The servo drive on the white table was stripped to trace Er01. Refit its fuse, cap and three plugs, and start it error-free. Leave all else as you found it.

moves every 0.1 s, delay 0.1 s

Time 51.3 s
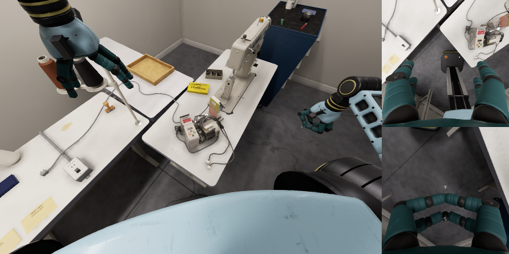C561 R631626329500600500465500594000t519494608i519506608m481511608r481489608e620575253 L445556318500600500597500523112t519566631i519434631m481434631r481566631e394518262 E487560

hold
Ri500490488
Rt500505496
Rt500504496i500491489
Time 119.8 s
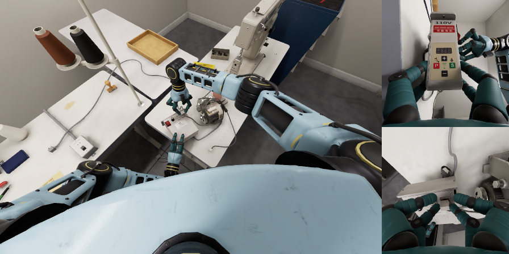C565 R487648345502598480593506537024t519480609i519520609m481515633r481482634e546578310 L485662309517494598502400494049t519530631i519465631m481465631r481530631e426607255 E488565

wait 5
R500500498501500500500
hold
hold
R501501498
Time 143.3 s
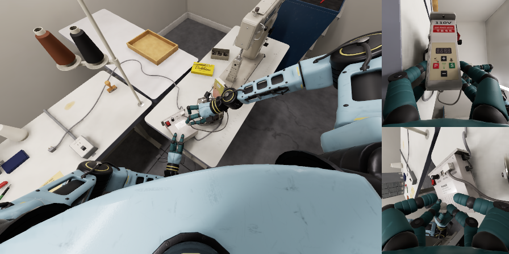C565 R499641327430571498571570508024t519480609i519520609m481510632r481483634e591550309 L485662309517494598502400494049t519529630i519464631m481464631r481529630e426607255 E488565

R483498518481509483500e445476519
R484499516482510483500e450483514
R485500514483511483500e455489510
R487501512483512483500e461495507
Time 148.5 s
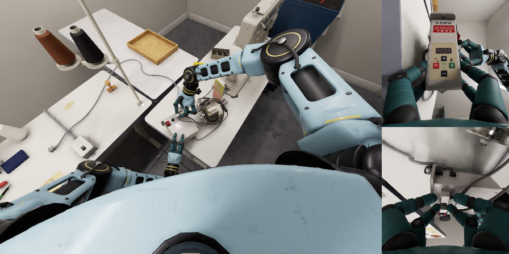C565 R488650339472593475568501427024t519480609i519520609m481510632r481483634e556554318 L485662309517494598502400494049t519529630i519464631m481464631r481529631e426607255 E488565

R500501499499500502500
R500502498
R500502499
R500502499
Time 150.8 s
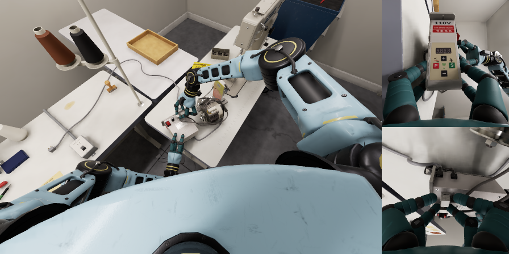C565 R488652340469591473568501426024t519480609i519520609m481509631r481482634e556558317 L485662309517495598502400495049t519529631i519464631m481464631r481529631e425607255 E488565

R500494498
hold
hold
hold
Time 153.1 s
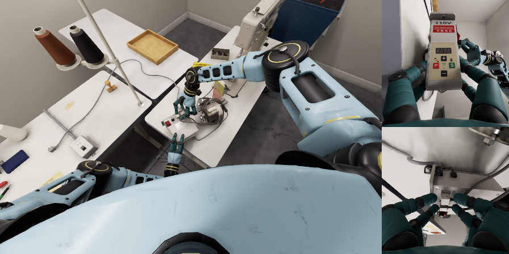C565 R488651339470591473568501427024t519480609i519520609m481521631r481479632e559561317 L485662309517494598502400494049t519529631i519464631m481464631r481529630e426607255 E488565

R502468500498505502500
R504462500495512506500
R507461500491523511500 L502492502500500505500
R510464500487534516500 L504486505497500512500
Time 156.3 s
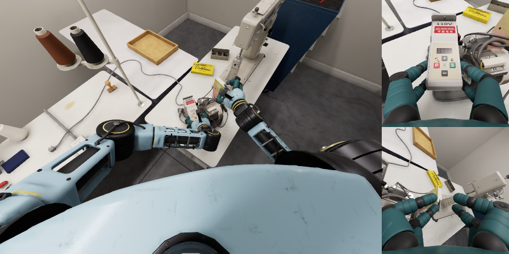C565 R541618356488530595567432530024t519480609i519520609m481521631r481479631e585609238 L506652332479563574595496531049t518530631i519465631m481466631r481530630e448588280 E488565

R509502502491537542500
R508502501491537542500e416515497
R505502500493530534500
R502501499495520522500
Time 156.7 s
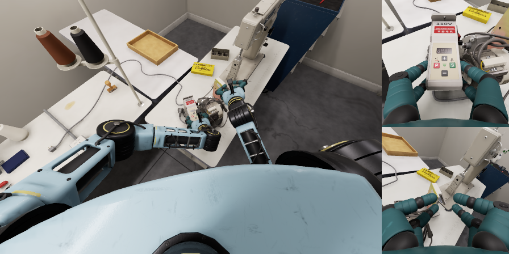C565 R545618357507537593594465507024t519480609i519520609m481521631r481479631e566614236 L506652332478563575595496531049t518530631i519465631m481466631r481530630e448588280 E488565

R500501499 Li501537487m501537489
hold
hold
hold
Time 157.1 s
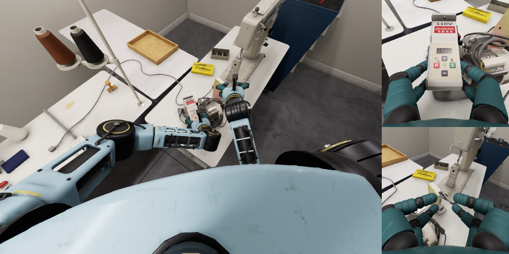C565 R546619357515543589598484492024t519480609i519520609m481521631r481479631e556615236 L506652332479563575595496531049t518530631i519465631m481466631r481530630e448588280 E488565

hold
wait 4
L500500500498501501500t500486496i500527493m500526494r500477493
Lt500496499i500508499m500508499r500493499
R500500500 Lt500501500i500499500m500499500r500501500
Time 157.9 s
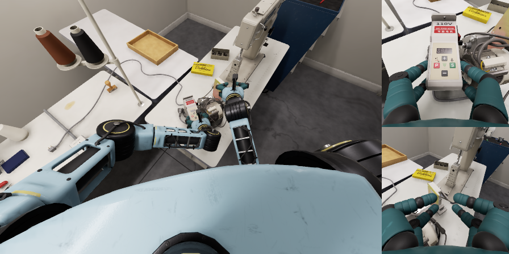C565 R546619357515543589598484491024t519480609i519520609m481521631r481479631e555615236 L506652332478563574595496531049t518530631i519465631m481465631r481530630e448588280 E488565

Lt500503500i500497500m500497500r500503500
Lt500506500i500495500m500495500r500506500
R499499499 Lt500512500i500491500m500491500r500511500
Lt500509501i500492500m500492500r500509501
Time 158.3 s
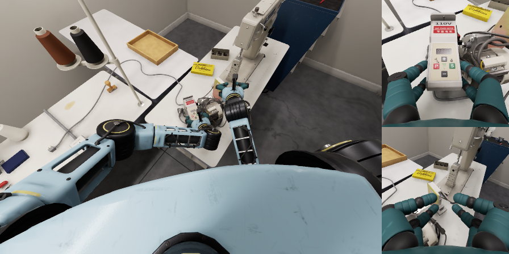C565 R546619357515543589598484491024t519480609i519520609m481521631r481479631e555615236 L506652332478564573595497530056t518533631i519462631m481462631r481534630e448588280 E488565

Li500498500m500498500
Lt500501500r500502500
hold
Li500502500
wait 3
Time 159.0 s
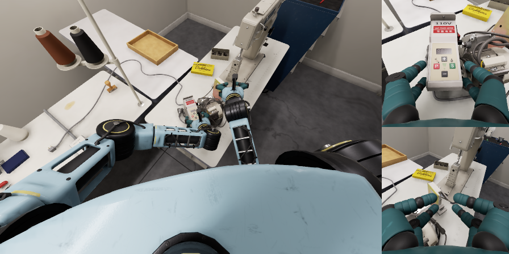C565 R545619357515543589598484492024t519480609i519520609m481521631r481479631e555615236 L506652332479564574595497530068t518542631i519458631m481457631r481542631e448588280 E488565

hold
hold
L499500499
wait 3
L502490489
L504481478
L503473469500499499500
L497470467499498499500
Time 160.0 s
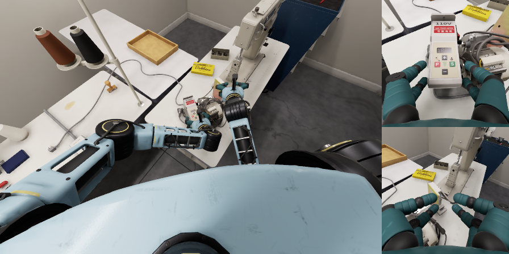C565 R545619357515543589598484492024t519480609i519520609m481521631r481479631e555615236 L507650330479564574595497530068t518542631i519458631m481458631r481542631e448588280 E488565

L477474473498495499500
L456479482496493498500
L439484489494491498500
L430487494493489498500
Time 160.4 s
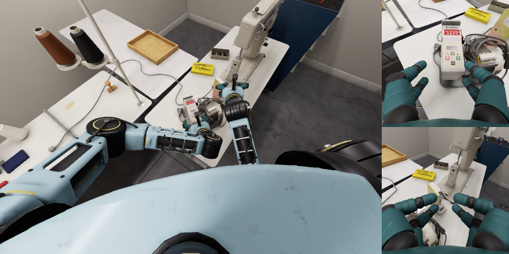C565 R545619357515543589598484492024t519480609i519520609m481521631r481479632e555615236 L502642322478566572594496533068t518542631i519458631m481458631r481542631e440587282 E488565

L426488495493489498500
L426489496493488498500
L426489495493489498500
L426489495493489497500
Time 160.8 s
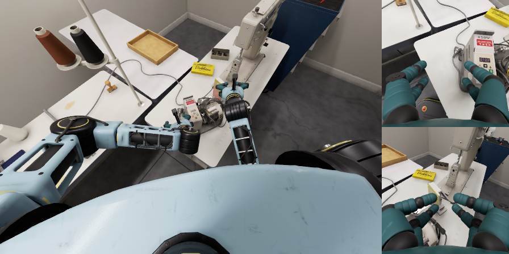C565 R546619357515543589598484492024t519480609i519520609m481521631r481479631e555615236 L481639320473572564590496543068t518542631i519458631m481458631r481542631e422583280 E488565

L425489496493489497500
L425489496492489497500
L425489496492489498500
L426489496492489498500
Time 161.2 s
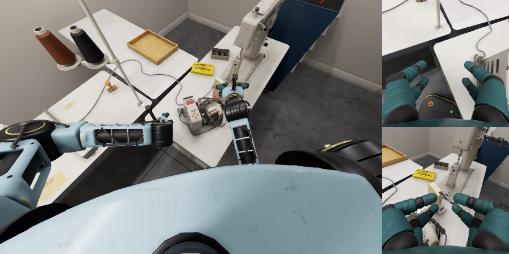C565 R546619357515543589598484492024t519480609i519520609m481521631r481479631e555615236 L459636318469578555585497553068t518542631i519458631m481458631r481542631e402577273 E488565

L427489495493489498500
L431489496493489498500
L449492496495492498500
L470495498
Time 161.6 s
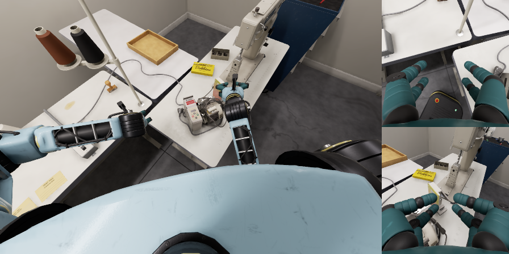C565 R546619357515543589598484492024t519480609i519520609m481521631r481479631e556615236 L436633317466583545578499562068t518542631i519458631m481458631r481542631e388569262 E488565

hold
hold
L500499499
hold
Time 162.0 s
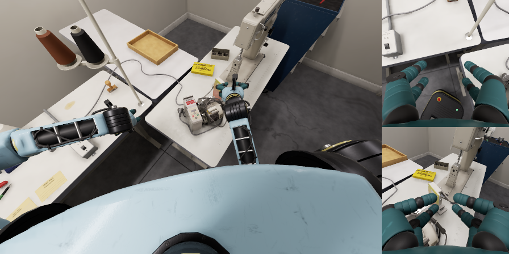C565 R546619357515543589598484492024t519480609i519520609m481521631r481479632e555615236 L428632317465584541576500565068t518542631i519458631m481458631r481542631e384567257 E488565

hold
B502504505
B506511515
B510519527
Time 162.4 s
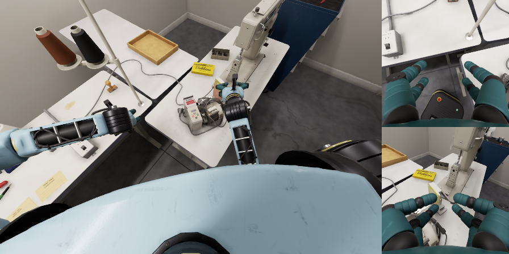C565 R545619357515543589598484492024t519480609i519520609m481521631r481479631e555615236 L428632317465584541576500565068t518542631i519458631m481458631r481542631e383567257 E488565

B513527538
B516535548
B519541557
B522547565
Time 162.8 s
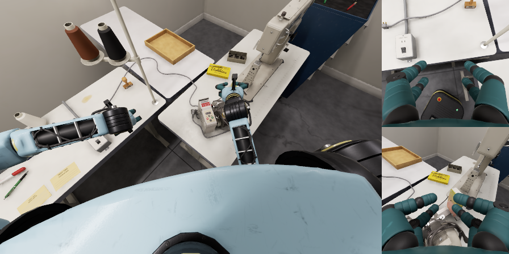C565 R545619357515543589598484492024t519480609i519520609m481521631r481479631e554615236 L428632317464584541576500565068t518542631i519458631m481458631r481542631e383567257 E488565

B524552572
B525556577
B525559581
B526560583
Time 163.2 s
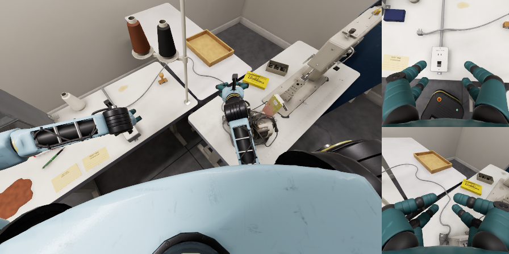C565 R545619357515543589598484492024t519480609i519520609m481521631r481479631e555615236 L428632317465584541576500565068t518542631i519458631m481458631r481542631e383567257 E488565

B527561583
B526560582
B525558579
B524554575
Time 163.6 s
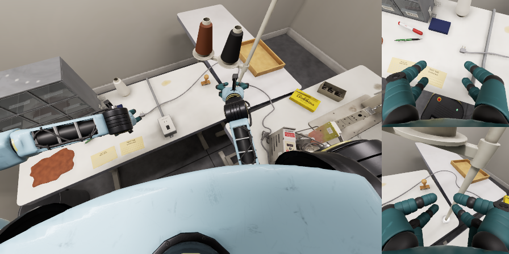C565 R546619357515543589598484491024t519480609i519520609m481521631r481479631e556615236 L428632316465584541576500565068t518542631i519458631m481458631r481542631e384567256 E488565

B523550569
B520544562
B517538553
B515531544
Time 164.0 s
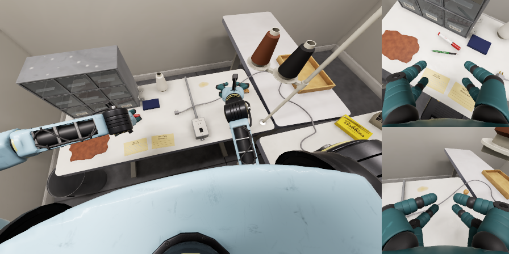C565 R546619357515543589598484491024t519480609i519520609m481521631r481479632e554615237 L429632316465584541576500565068t518542631i519458631m481458631r481542631e382567255 E488565

B512524533
B508515522
B504507510
hold
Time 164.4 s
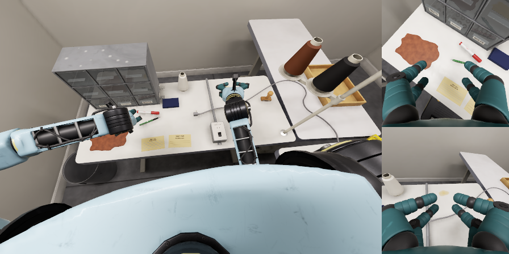C565 R546619357515543589598484491024t519480609i519520609m481521631r481479631e557615236 L429632316465584541576500565068t518542631i519458631m481458631r481542631e385567257 E488565

hold
hold
hold
hold
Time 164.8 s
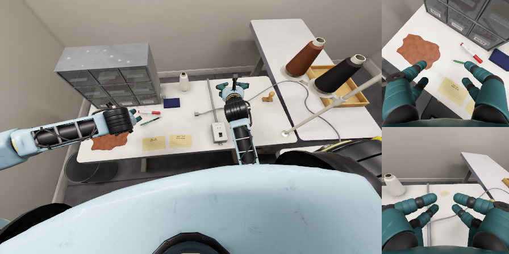C565 R545619357515543589598484491024t519480609i519520609m481521631r481479631e555615236 L428632317465584541576500565068t518542631i519458631m481458631r481542631e383567257 E488565

hold
hold
hold
R484512495
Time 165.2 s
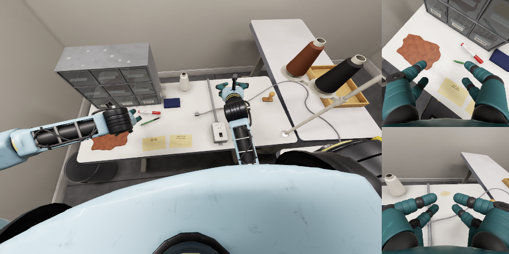C565 R546619357515543589598484491024t519480609i519520609m481521631r481479631e556615236 L428632317465584541576500565068t518542631i519458631m481458631r481542631e384567257 E488565

R466525491e479496490
R451537487e479496489
R444541485e487498494
R443542485501500500500e490499499
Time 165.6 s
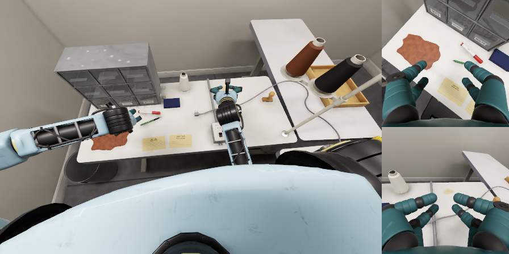C565 R538625356515543589598484491024t519480609i519520609m481521631r481479631e551614234 L428632317465584541576500565068t518542631i519458631m481458631r481542631e384567257 E488565

R443542485e493501506
R444542485e494502512
R445543485e498504519
R452545487e497503521
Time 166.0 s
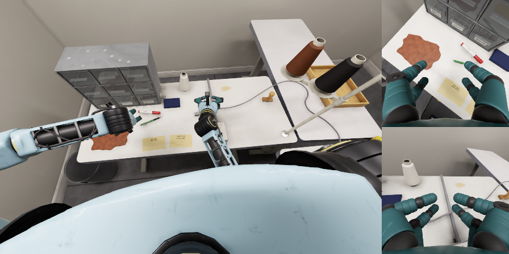C565 R521638351516543589598484490024t519480609i519520609m481521631r481479631e548614235 L428632317465584541576500565068t518542631i519458631m481458631r481542631e384567257 E488565

R461548489e494502521
R475550492
R486549495
R495536497
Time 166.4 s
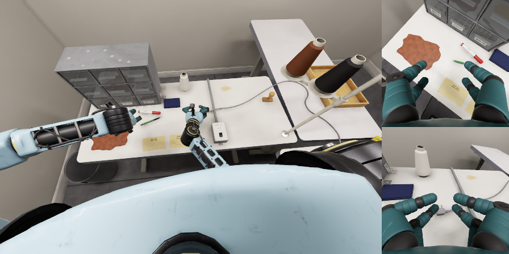C565 R507652348516542589598483490024t519480609i519520609m481521631r481479632e547615241 L428632317465584541576500565068t518542631i519458631m481458631r481542631e384567257 E488565

hold
R501509499
hold
hold
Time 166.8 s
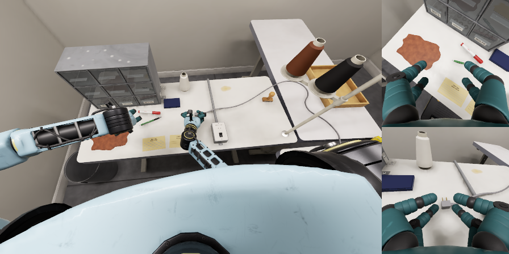C565 R506661347516542589598484491024t519480609i519520609m481521631r481479631e546615244 L428632317465584541576500565068t518542631i519458631m481458631r481542631e384567257 E488565

R501499499500500500500
hold
R501499499m500503500r500494500
hold
hold
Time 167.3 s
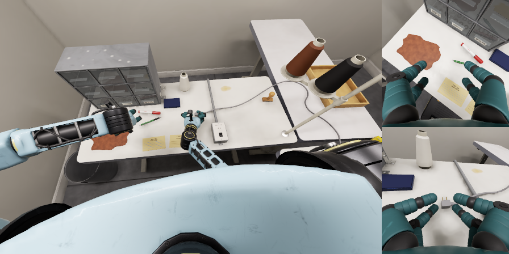C565 R506662347515542589598484491024t519480609i519520609m481522631r481476632e546615244 L428632317465584541576500565068t518542631i519458631m481458631r481542631e384567257 E488565

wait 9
R501500500
hold
hold
hold
R503503503499500500500
R504506506
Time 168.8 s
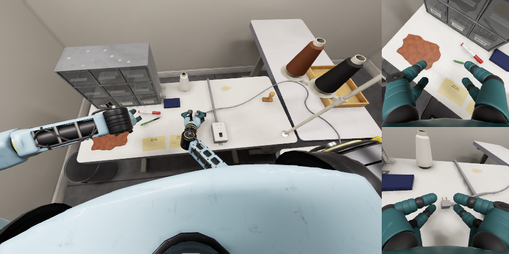C565 R506662348515542589598484491024t519480609i519520609m481524631r481473632e546615244 L428632317465584541576500565068t518542631i519458631m481458631r481542631e384567257 E488565

R505509509498500500500
R505511510
R506511511498501500500
R506511510498501500500
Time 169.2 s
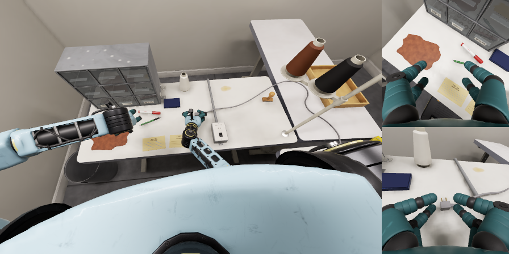C565 R507665350516544589598483491024t519480609i519520609m481524631r481473632e546615246 L428632317465584541576500565068t518542631i519458631m481458631r481542631e384567257 E488565

R505510509
R503510507
R502509506
R502508505
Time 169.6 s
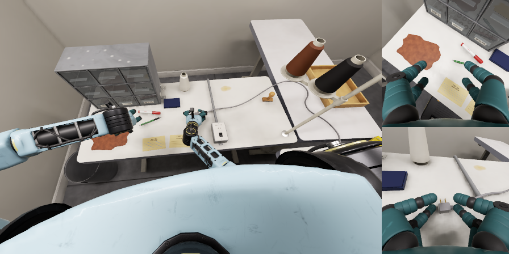C565 R508668353517545588598483490024t519480609i519520609m481524631r481473632e545615250 L428632317465584541576500565068t518542631i519458631m481458631r481542631e384567257 E488565

hold
hold
R501501500
hold
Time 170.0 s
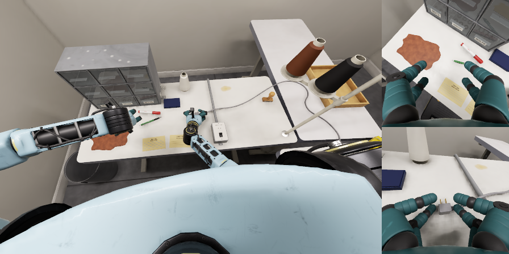C565 R508670355516545588598483490024t519480609i519520609m481524631r481473632e545615252 L428632317465584541576500565068t518542631i519458631m481458631r481542631e384567257 E488565

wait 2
Rm500494501r500507501
hold
Rm500494501r500507501
Rm500492500r500508500
Rm500491499r500510499
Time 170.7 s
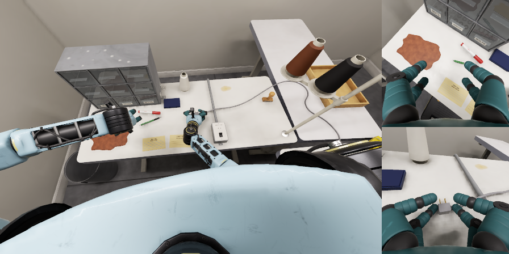C565 R508670355516545588598483490024t519480609i519520609m481521632r481477633e545615252 L428632317465584541576500565068t518542631i519458631m481458631r481542631e384567257 E488565

Rm500490498
Rm500489497
hold
hold
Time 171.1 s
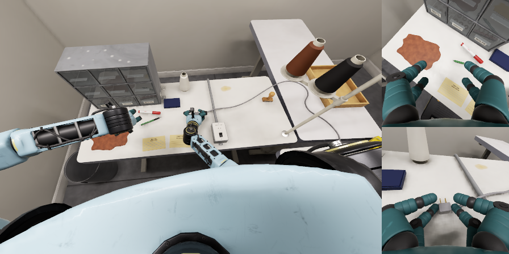C565 R508670355516545588598483490024t519480609i519520609m481519633r481479634e545615252 L428632317465584541576500565068t518542631i519458631m481458631r481542631e384567257 E488565

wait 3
R502490499499500502500
R503479498498500504500
R507468496496500511500
R511462494494499516500
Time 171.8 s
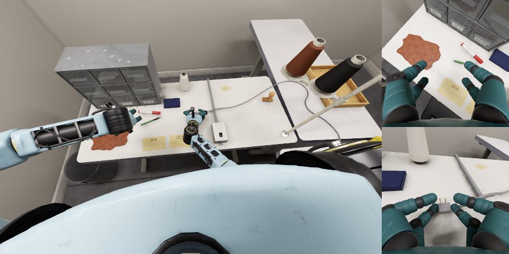C565 R508668354516546587598484491024t519480609i519520609m481518633r481478634e545615250 L428632317465584541576500565068t518542631i519458631m481458631r481542631e384567257 E488565

R517460490491495517500e524502473
R521461488489490513500e537502481
R523466486487484506500
R522472486486481499500
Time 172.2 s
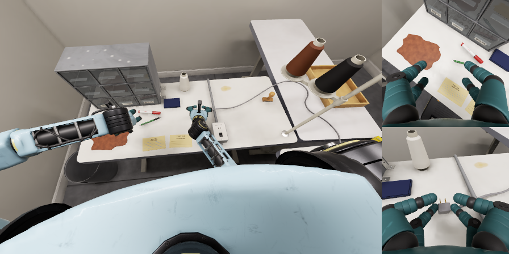C565 R513657352505556583600499495024t519480609i519520609m481518633r481478634e551615242 L428632317465584541576500565068t518542631i519458631m481458631r481542631e384567257 E488565

R521479485485480494500
R520484485484481491500
R520487485483482489500
R520489486482484487500
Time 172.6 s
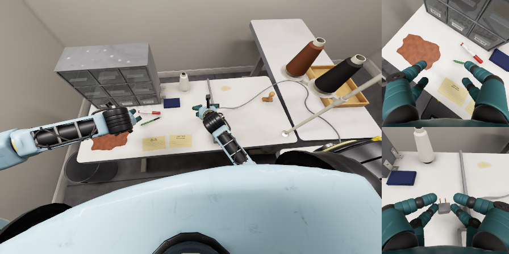C565 R519650347491568573599497514024t519480609i519520609m481518633r481478634e565615243 L428632317465584541576500565068t518542631i519458631m481458631r481542631e384567257 E488565

R520492487481486486500
R520494487480489485500e514497529
R519495488478491486500
R518496488477494486500
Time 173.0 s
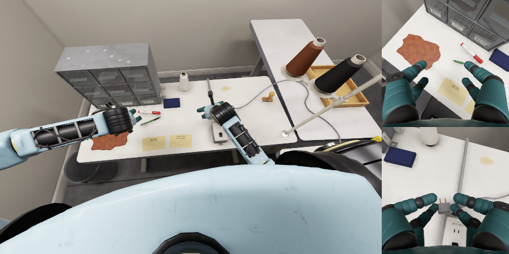C565 R524647343491581557594489531024t519480609i519520609m481518633r481478634e573614249 L428632317465584541576500565068t518542631i519458631m481458631r481542631e384567257 E488565

R518497489476497486500
R517499490475500487500
R515500491475502487500
R514500492475504488500
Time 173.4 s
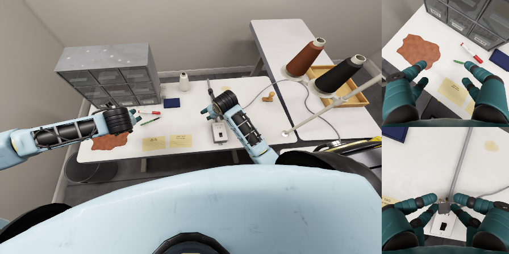C565 R529647339501593536590484540024t519480609i519520609m481518633r481478634e572614258 L428632317465584541576500565068t518542631i519458631m481458631r481542631e384567257 E488565

R512501493475506488500
R509501495476508489500e486491539
R507502496476509490500e512478555
R507503496477510490500e530465566
